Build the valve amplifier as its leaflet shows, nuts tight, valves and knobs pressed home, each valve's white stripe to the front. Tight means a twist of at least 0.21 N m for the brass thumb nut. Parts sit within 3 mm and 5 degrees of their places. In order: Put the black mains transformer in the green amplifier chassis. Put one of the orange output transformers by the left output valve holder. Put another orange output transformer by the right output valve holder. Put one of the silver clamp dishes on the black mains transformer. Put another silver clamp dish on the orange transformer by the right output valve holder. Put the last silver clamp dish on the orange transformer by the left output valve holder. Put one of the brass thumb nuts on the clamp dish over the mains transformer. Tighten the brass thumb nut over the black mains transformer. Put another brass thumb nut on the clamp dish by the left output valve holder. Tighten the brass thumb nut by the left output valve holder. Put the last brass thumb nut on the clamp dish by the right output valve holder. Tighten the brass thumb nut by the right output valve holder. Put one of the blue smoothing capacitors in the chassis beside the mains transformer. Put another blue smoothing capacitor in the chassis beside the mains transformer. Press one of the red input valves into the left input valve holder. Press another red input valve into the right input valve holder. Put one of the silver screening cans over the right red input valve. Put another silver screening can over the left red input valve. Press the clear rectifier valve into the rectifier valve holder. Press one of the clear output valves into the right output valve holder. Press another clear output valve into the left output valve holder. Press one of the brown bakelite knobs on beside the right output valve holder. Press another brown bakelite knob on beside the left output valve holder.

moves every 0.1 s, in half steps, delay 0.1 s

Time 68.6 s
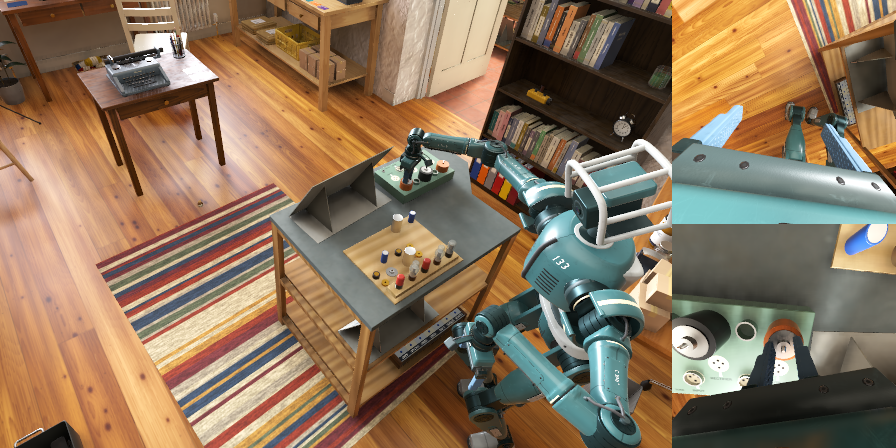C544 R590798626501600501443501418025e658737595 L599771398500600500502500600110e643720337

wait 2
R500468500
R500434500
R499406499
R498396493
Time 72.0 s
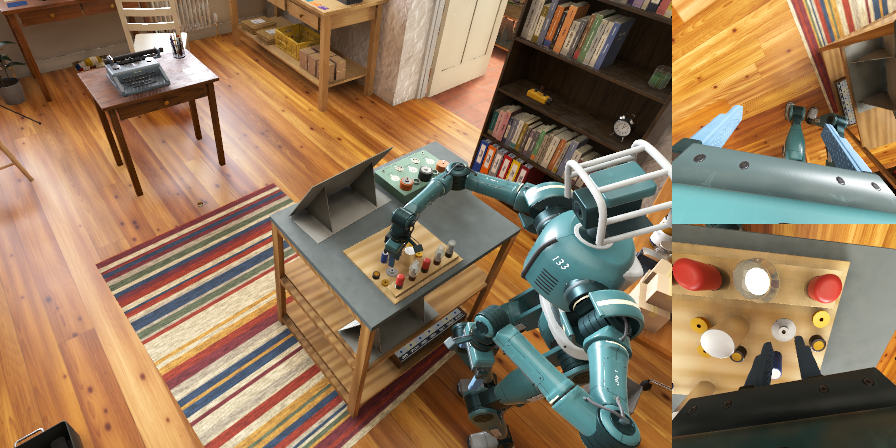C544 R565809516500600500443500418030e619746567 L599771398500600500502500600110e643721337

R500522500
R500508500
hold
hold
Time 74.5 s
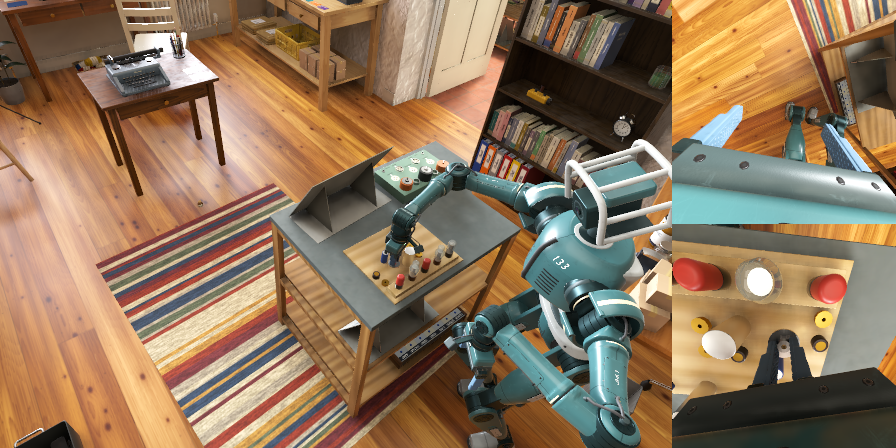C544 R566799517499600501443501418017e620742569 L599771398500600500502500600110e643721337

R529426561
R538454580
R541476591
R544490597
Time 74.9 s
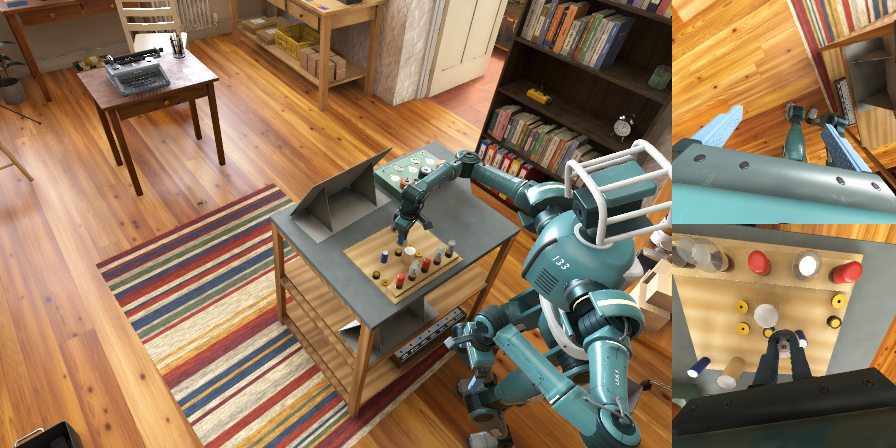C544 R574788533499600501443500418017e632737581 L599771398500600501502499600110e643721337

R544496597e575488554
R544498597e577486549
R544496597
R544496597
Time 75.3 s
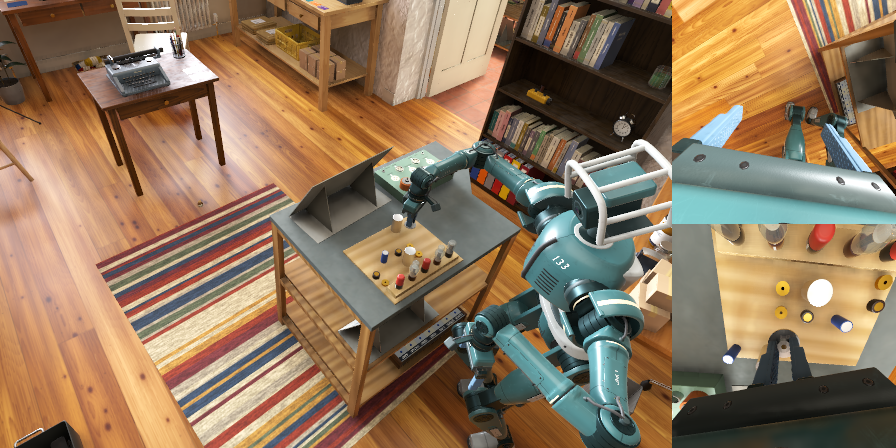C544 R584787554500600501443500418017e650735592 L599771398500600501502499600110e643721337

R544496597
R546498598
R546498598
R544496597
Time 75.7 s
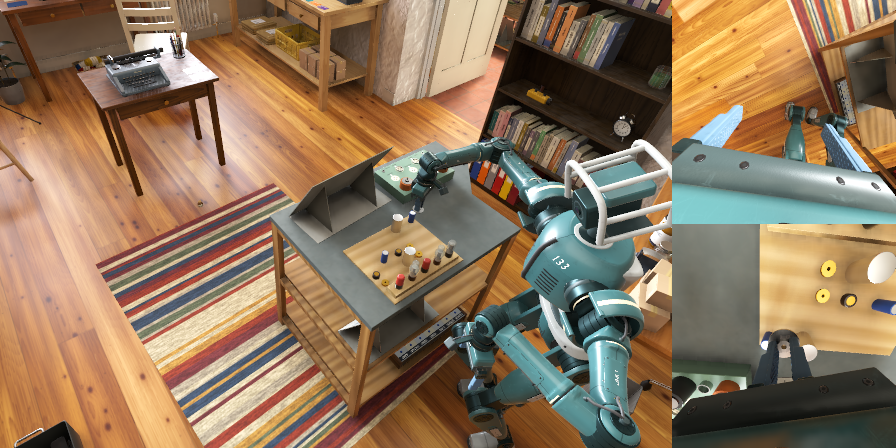C544 R594787573500600500443500418017e663734596 L599771398500600501502499600110e643721337

R544496597
R544496597
R544496597500500500500
R544496597
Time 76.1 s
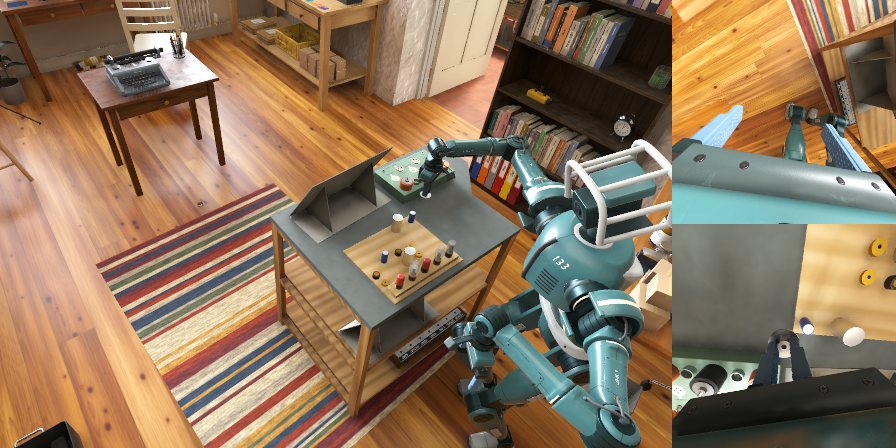C544 R604786594500600500443500418017e678733598 L599771398500600501502499600110e643721337

R544496597
R544496597
R544498597
R544498597501500501500
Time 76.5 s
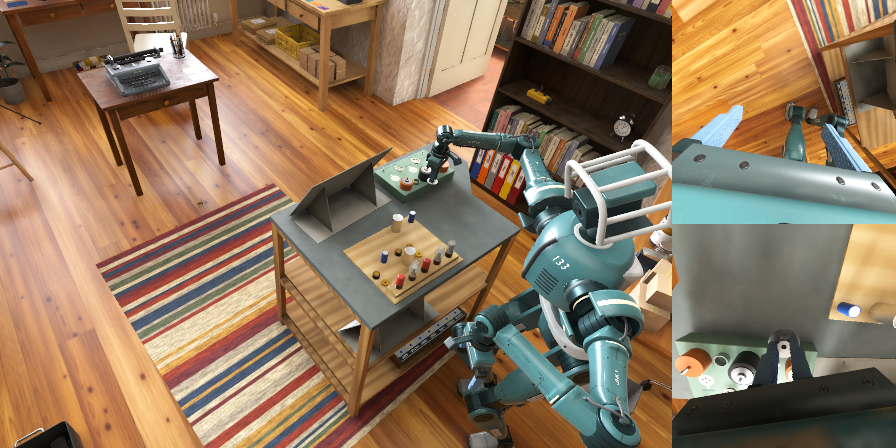C544 R615785615500600500443500418017e687731598 L599771398500600500502500600110e643721337

R544496597e513504501
R544496597
R543496598500500500500
R544496597
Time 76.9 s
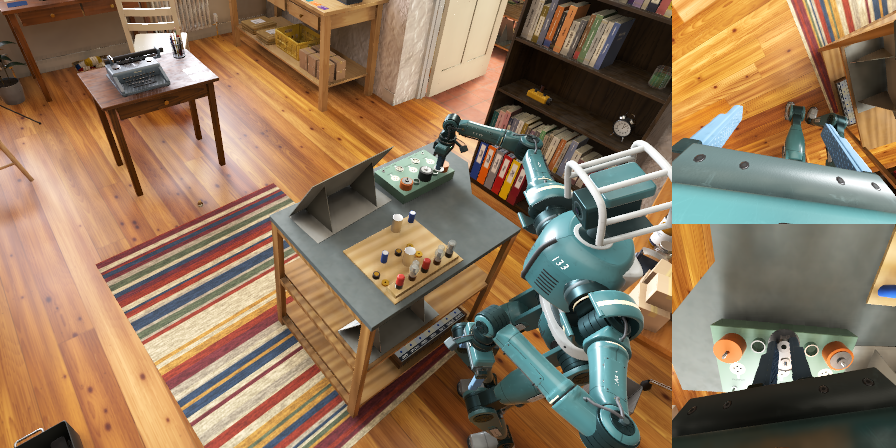C544 R625785636499600500443500418017e690731598 L599771398500600500502500600110e643721337

R543498596
R541506591
R535514580
R522524550
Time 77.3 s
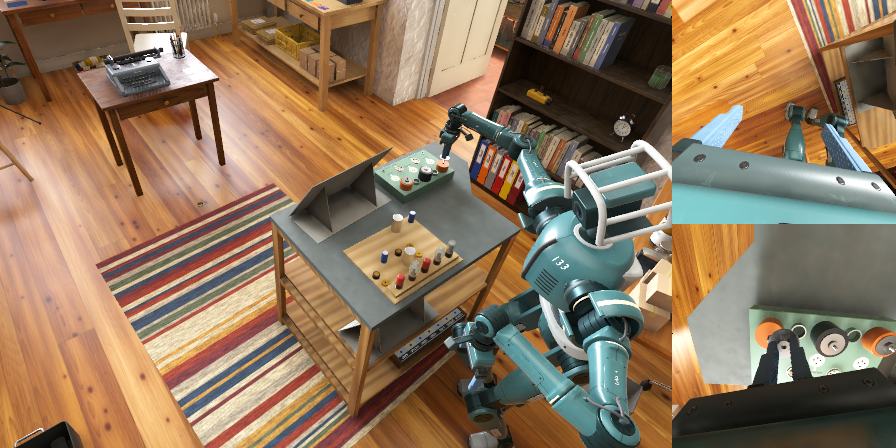C544 R635785656499600499443499418017e684732598 L599770398500600500502500600110e643721337

R508530521
R500522506
hold
hold
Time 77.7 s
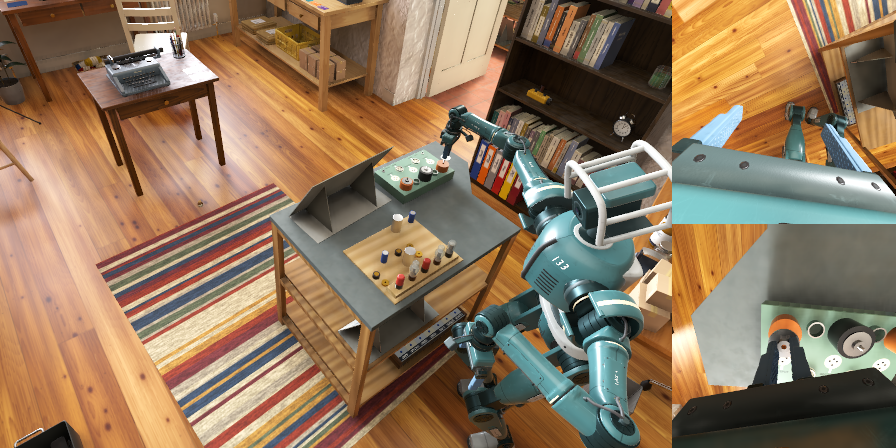C544 R637790661500600500443500418017e679733598 L599771398500600500502500600110e643721337

hold
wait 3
R499508499
R497518500501500499500
R497520500
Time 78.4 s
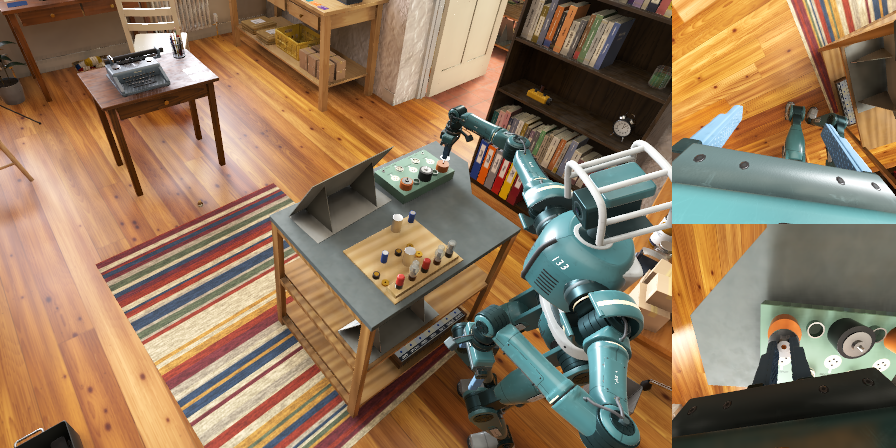C544 R637791660500600500443500418017e679733598 L599771398500600500502500600110e643721337

R499518499
R501516499
R500516500
R499516501
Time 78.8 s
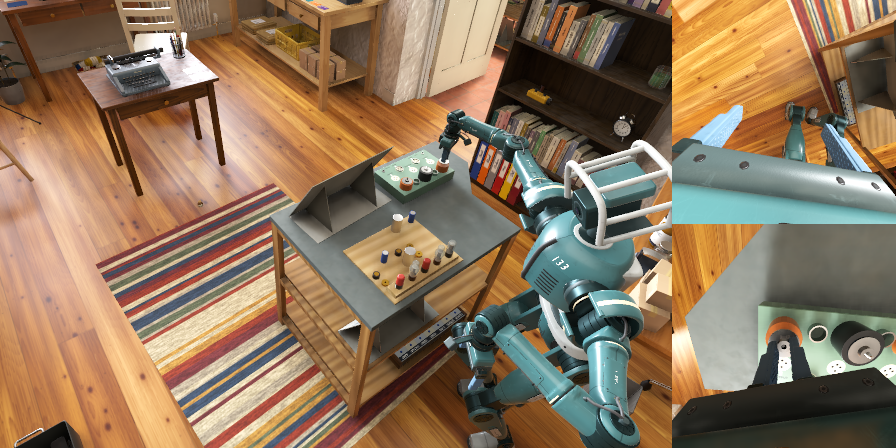C544 R637795660501600501443501418017e679733598 L599771398500600500502500600110e643721337

R500514500
R500508500
hold
hold
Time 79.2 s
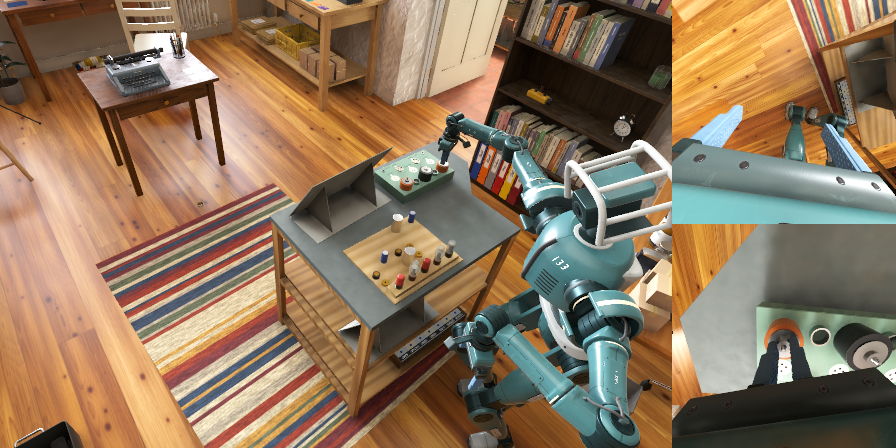C544 R637797660500600501443501418017e678734598 L599771398500600500502500600110e643721337

hold
hold
R500500500500500500510
R500500500500500500508
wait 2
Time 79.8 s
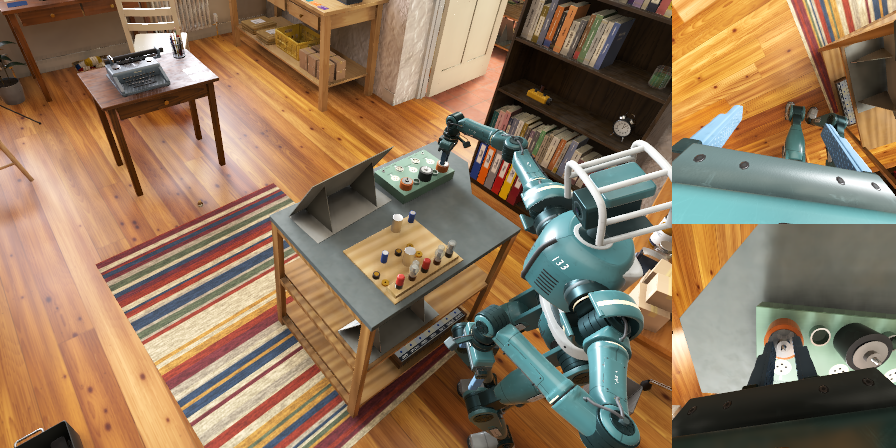C544 R637797660501600501443501418025e678734598 L599771398500600500502500600110e643721337

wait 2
R500470497
R497442489500500500515
R484450458500496500500
R469474426499492499500
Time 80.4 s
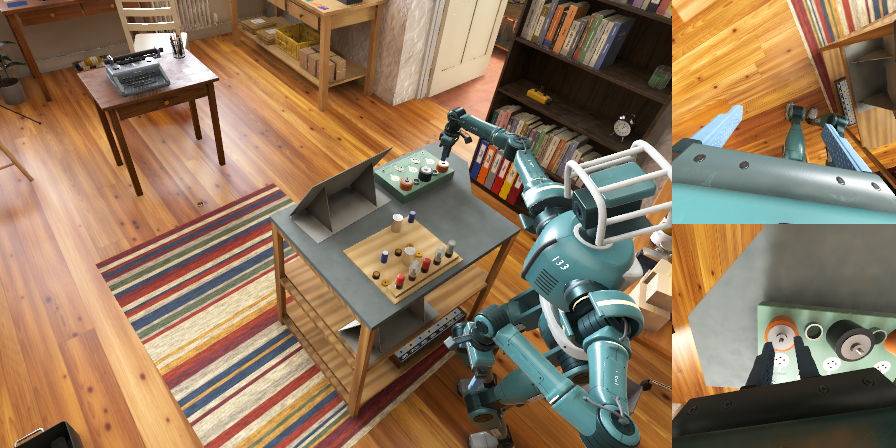C544 R635789656500600501444501417037e683732598 L599771398500600500502500600110e643721337

R461496408499490499500
R460510401500488500500e534500498 Le500498500
R460516399499488501500
R458516400497490500500
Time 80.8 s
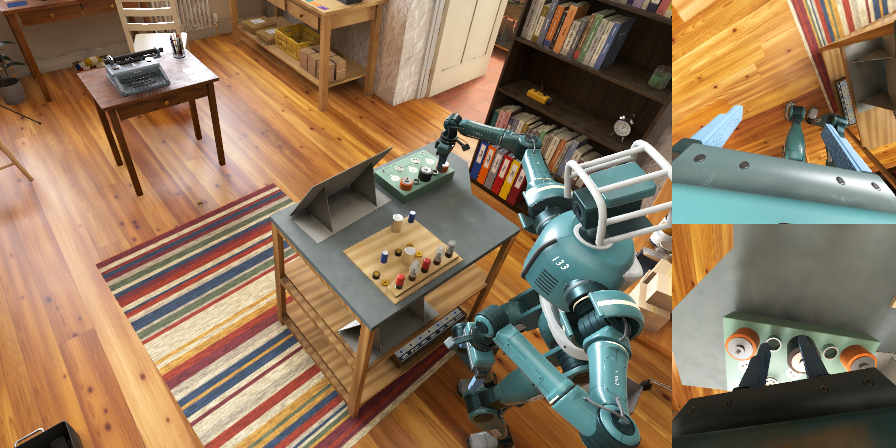C544 R627789639500600501450501413040e689731598 L599770398500600500502500600110e643721338

R460518401499490499500
R458516400499488499500
R460516401497488500500
R460516401499490501500
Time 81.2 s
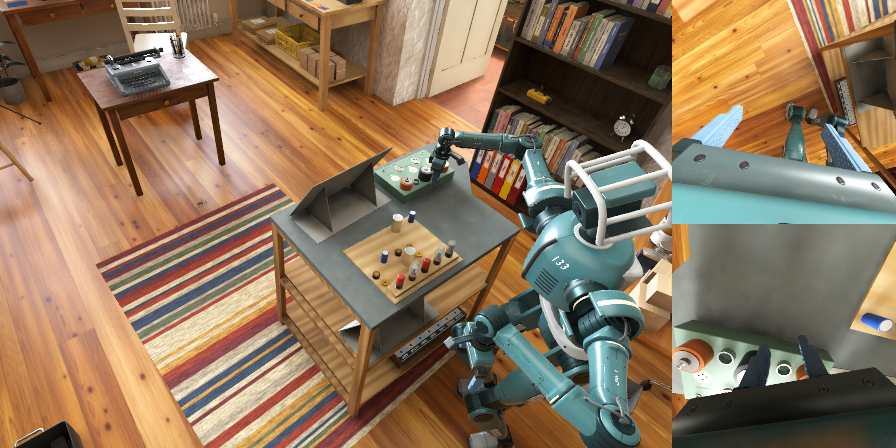C544 R616793615501600501458501409040e689731598 L599771398500600500502500600110e643721338

R460516401499490501500
R460516401499490499500
R460516401499490499500
R460516401499488501500
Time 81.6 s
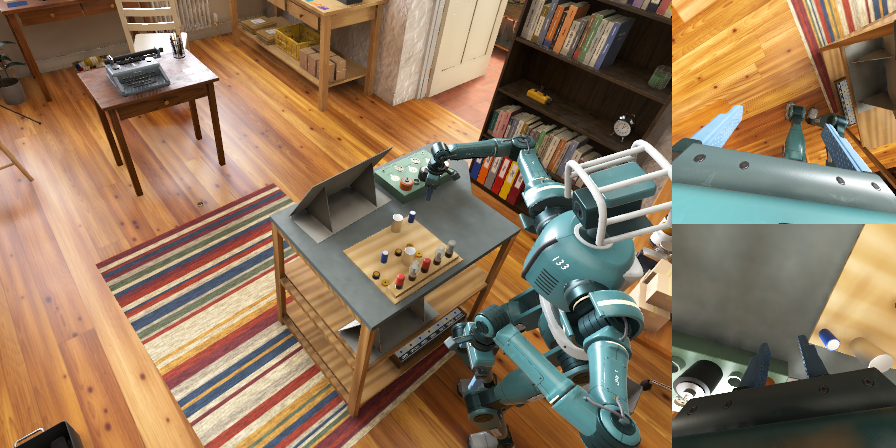C544 R607797594501600500465501406040e681733598 L599771398500600500502500600110e643721337

R458514403499488501500
R458514403499490499500e435512495
R460516401499490499500e430510491
R460514401499490501500e429508487
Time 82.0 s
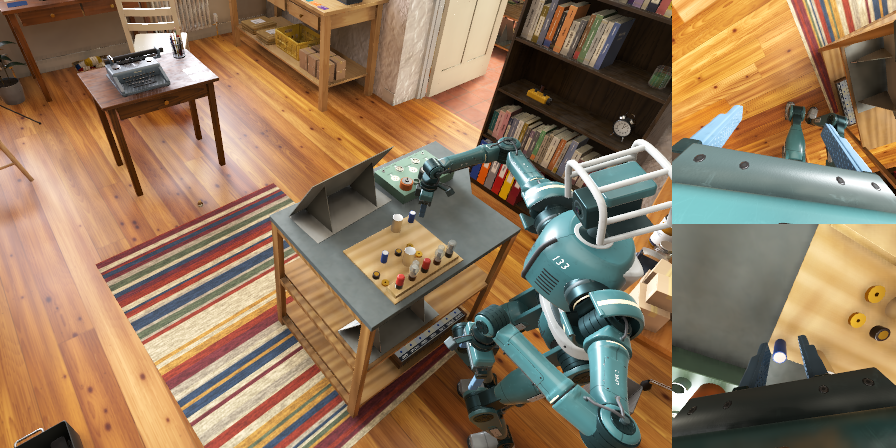C544 R597800572501600500473500404040e667735597 L599770398500600500502500600110e643720337

R461514403499488501500
R461516406500488500500
R465528414500490500500
R468536428499494501500
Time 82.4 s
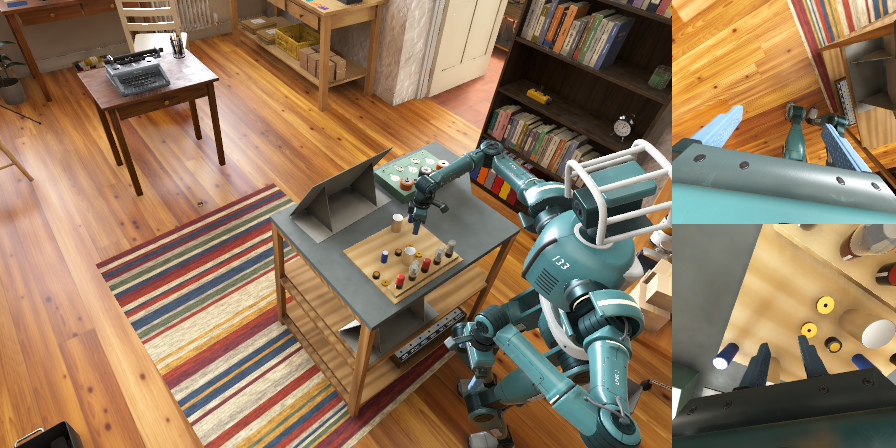C544 R589803554500600500480500402040e655737594 L599771398500600500502500600110e643721337

R482540457499496501500
R494536483
R500522497
R500506500500500500500
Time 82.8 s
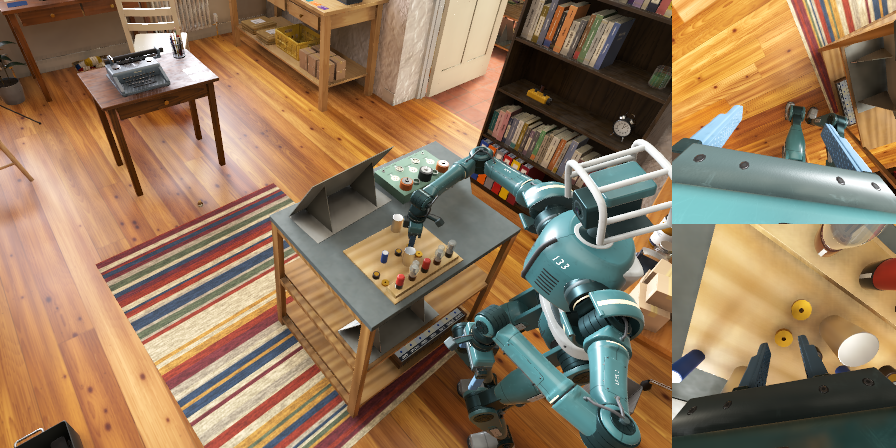C544 R586811546500600500483500401040e646741590 L599770398500600500502500600110e643721337

hold
hold
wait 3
R501516501
R501530501
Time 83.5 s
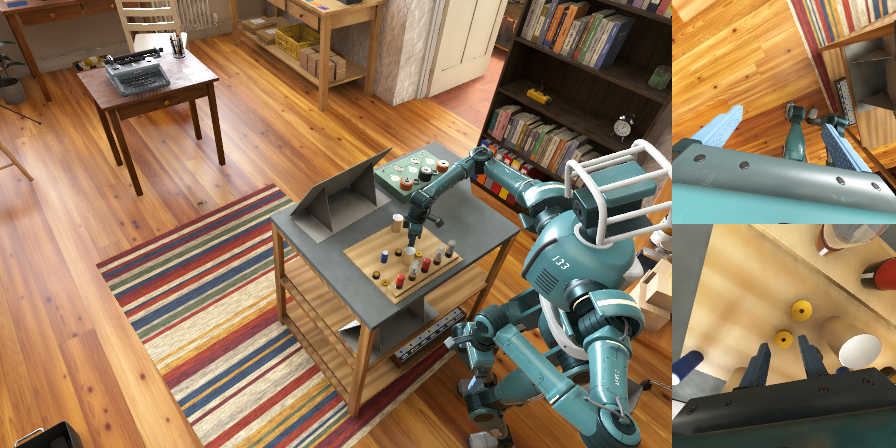C544 R586812547500600500483500401040e646742590 L599771398500600500502500600110e643721337

R501532501
R500522500501500501500
R500512500
hold
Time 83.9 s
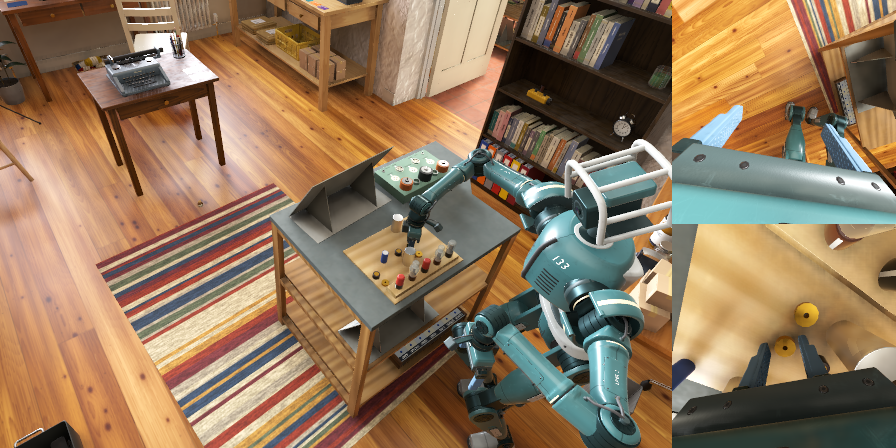C544 R586817547500600500483500401040e645743589 L599771398500600500502500600110e643721337

hold
R500500500500500500481
hold
hold
hold
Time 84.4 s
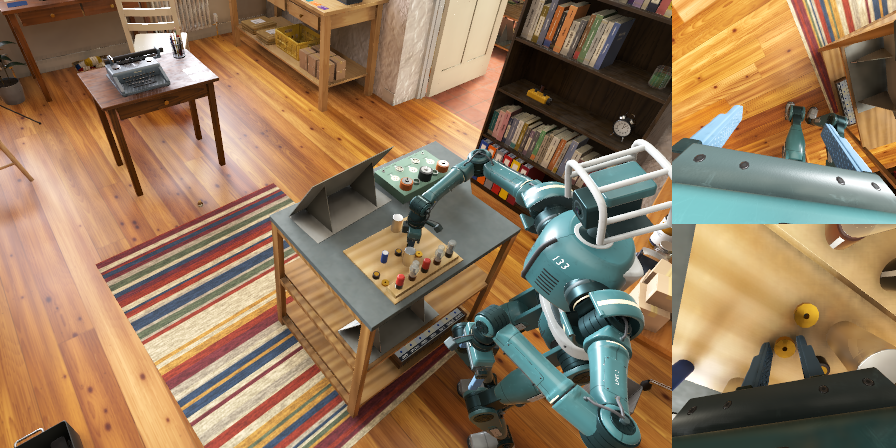C544 R586818547500600500483500401027e645744589 L599771398500600500502500600110e643721337

hold
hold
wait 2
R500468500
R502438507500494500500
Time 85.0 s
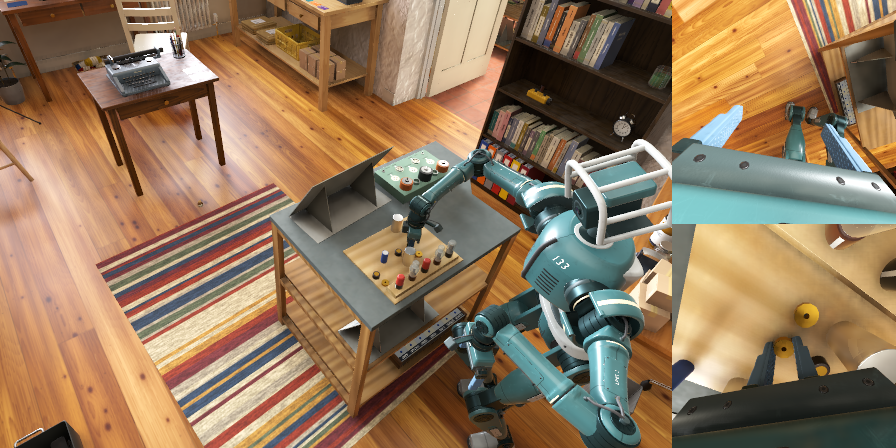C544 R586815547500600500483500401025e646743589 L599771398500600500502500600110e643721337

R510432536500478500500
R518444570500460500500
R523460591500448500500
R525472598500442500500
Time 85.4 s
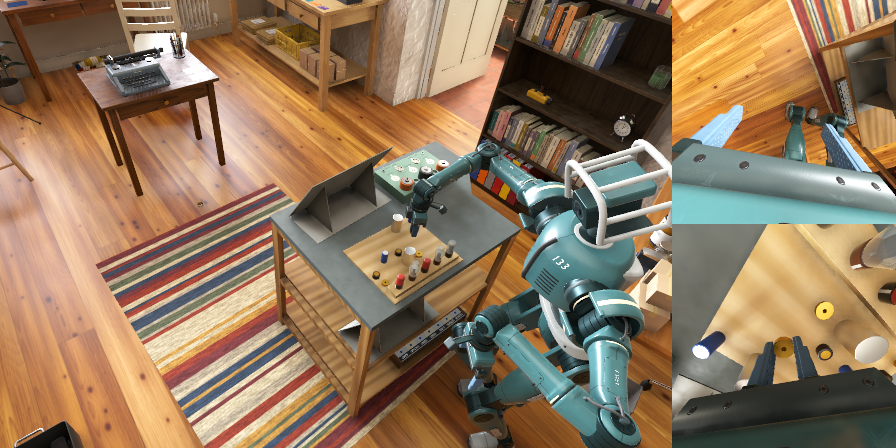C544 R589804557499600500504500400025e652739593 L599771398500600500502500600110e643721337

R526476599501440499500
R526476599501440499500
R525476601500440500500
R525478601500440500500
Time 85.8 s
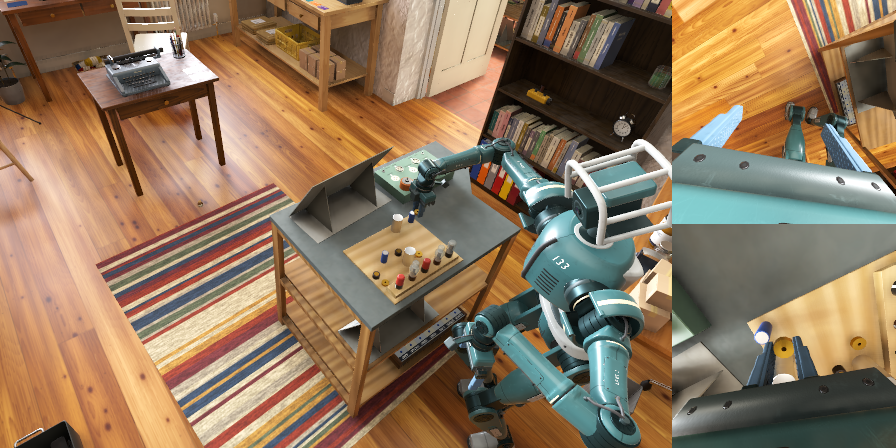C544 R595798578500600500547500411025e666735597 L599771398500600500502499600110e643721337

R525478601500440500500
R525478601500438500500
R526476599501438501500
R526476599501440501500
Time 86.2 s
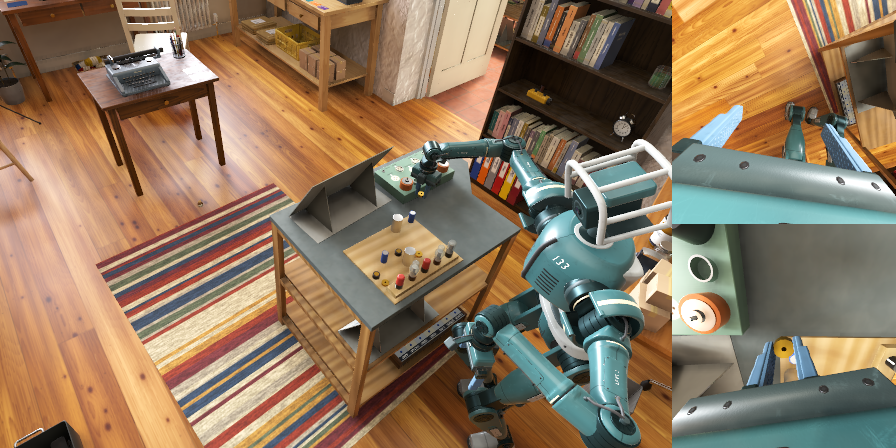C544 R602793603500600500584500446025e677733598 L599771398500600500502500600110e643721337

R526478599500440500500
R525478601500440500500
R525478601503438500500
R526478599503438500500
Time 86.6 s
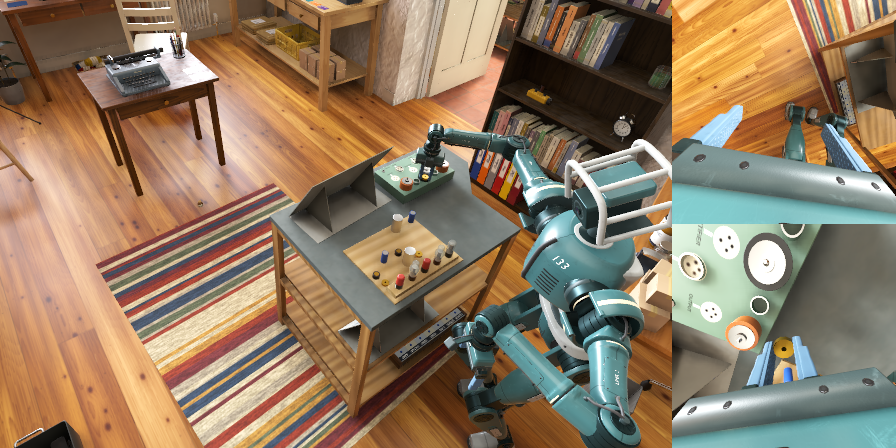C544 R608788622500600499598500482025e679732598 L599771398500600500502500600110e643721337

R525480595501442501500
R520486585501448501500
R513506555503466500500
R506522527501484499500
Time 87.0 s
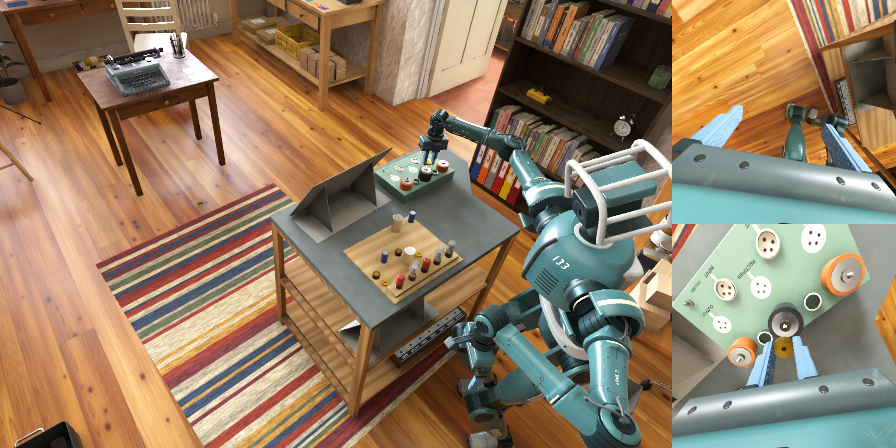C544 R613785641500600499598500522025e675733598 L599770398500600500502500600110e643721337

R500518508
R499508501500498500500
hold
hold
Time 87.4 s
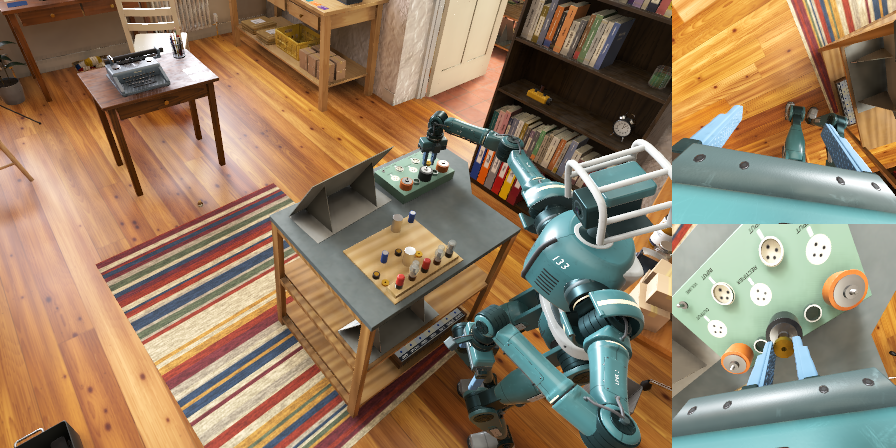C544 R614788643500600500597500526025e673733598 L599771398500600500502500600110e643721337

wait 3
R500506500503500500500
R500514500
R500518500
R499514499
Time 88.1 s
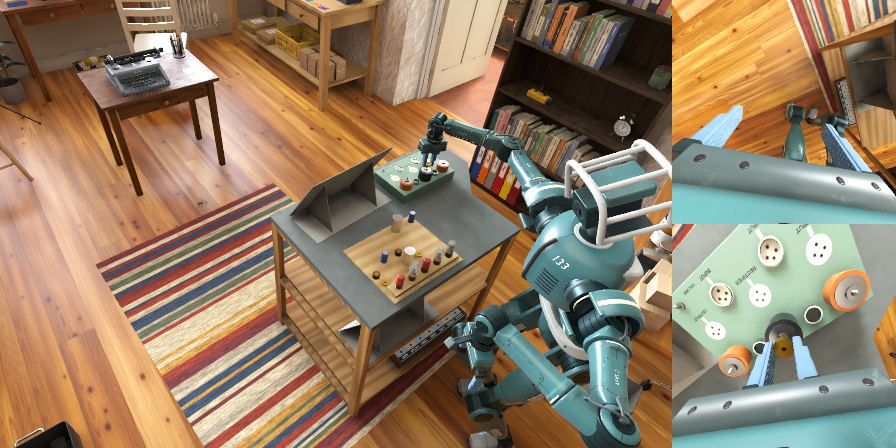C544 R614790643501600501597499526025e674733598 L599771398500600500502500600110e643721337

R499508499
hold
hold
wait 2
R500500500500544500492
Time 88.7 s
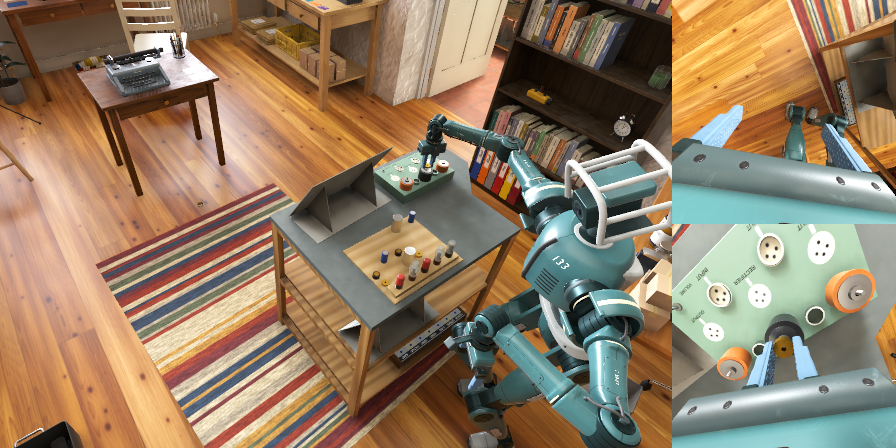C544 R614792643500600501597499526025e674734598 L599771398500600500502500600110e643721337

R500500500500590500504
R500500500500606500500
R501500499500606500500
R501500499500606500500
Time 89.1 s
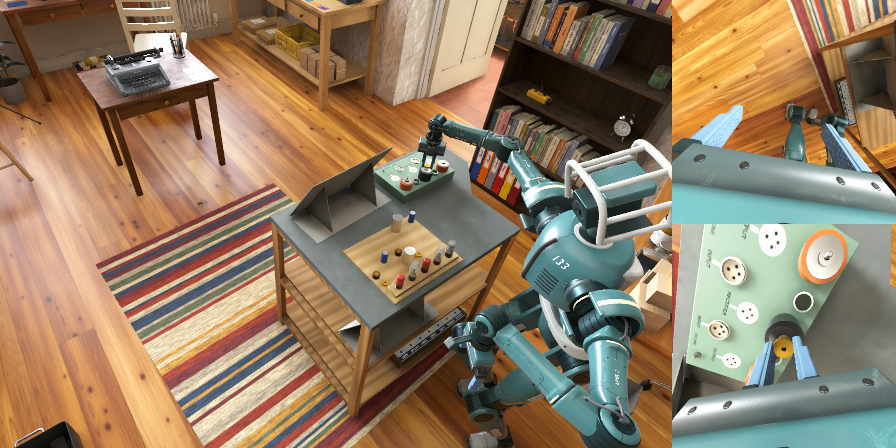C544 R614792643501600501593500464025e673734598 L599771398500600500502500600110e643721337

R501500499500608500500
R501500499500608500500
R501500499500606500500
R501500499500606500500
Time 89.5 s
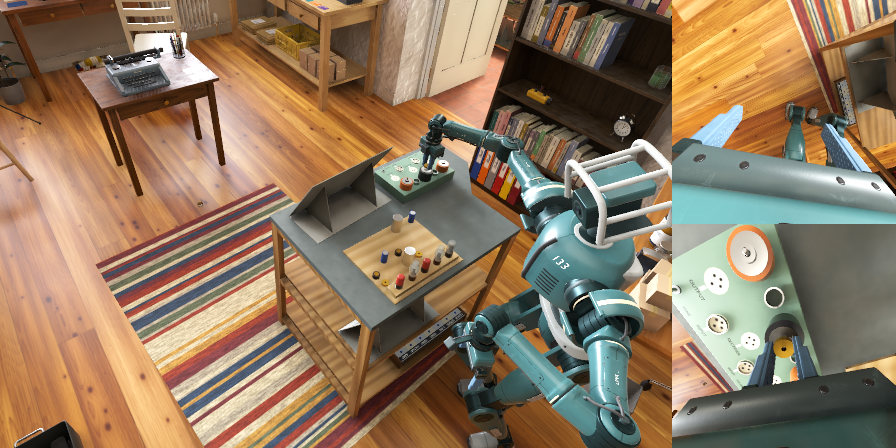C544 R614792643501600501530501405025e673734598 L599771398500600500502500600110e643721337

R501500499500608500500
R501500499500608500500
R501500499500608500500
R501500499500608500500
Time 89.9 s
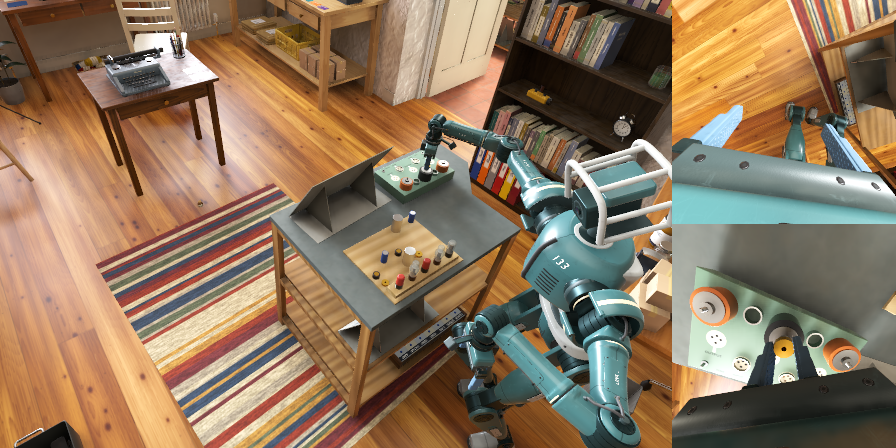C544 R614792643501600501452501412025e673734598 L599771398500600500502500600110e643721337

R501500499500606500500
R501500499500606500500
R501500499500608500500
R501500499500608500500
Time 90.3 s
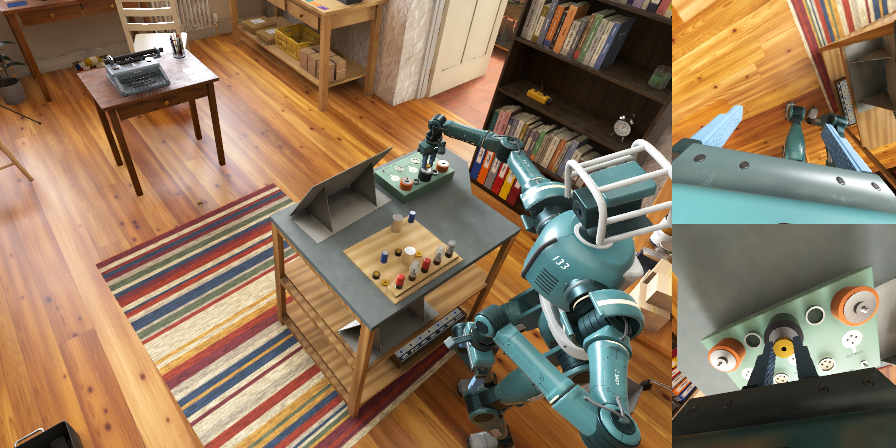C544 R614792643501600501407501464025e673734598 L599771398500600500502500600110e643721337

R501500499500606500500
R501500499500606500500
R501500499500608500500
R501500499500608500500
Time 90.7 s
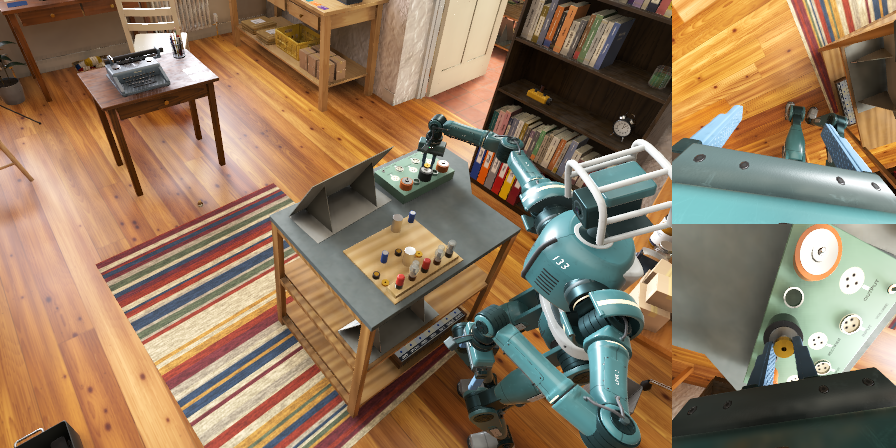C544 R614792643501600501410500543025e673734598 L599771398500600500502500600110e643721337

R500500497500608500500
R500500497500606500500
R500500497500606500500
R501500499500608500500
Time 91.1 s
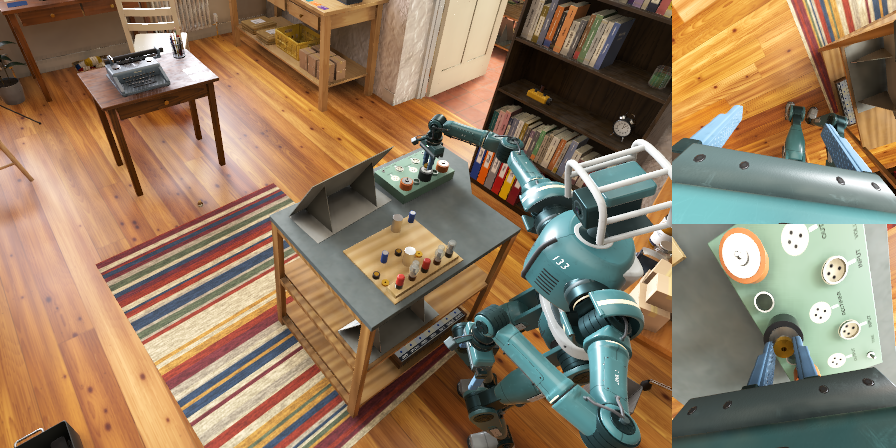C544 R614792643501600501468499595025e673734598 L599771398500600500502500600110e643721337

R501502499500592500510
R500500500500518500508
R500500500500438500500
R500500500500400500500
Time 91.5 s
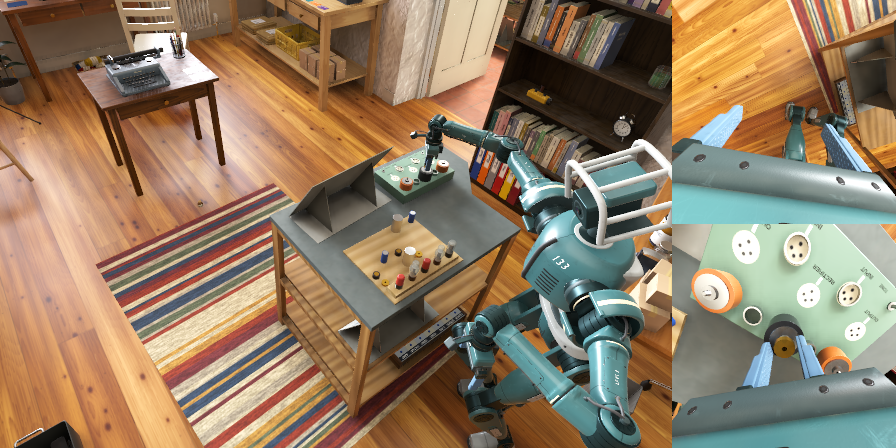C544 R614792643501600501503499600033e673734598 L599771398500600500502500600110e643721337

R500500500500392500500
R500500500500392500500
R500500500500392500500
R500500500500392500500
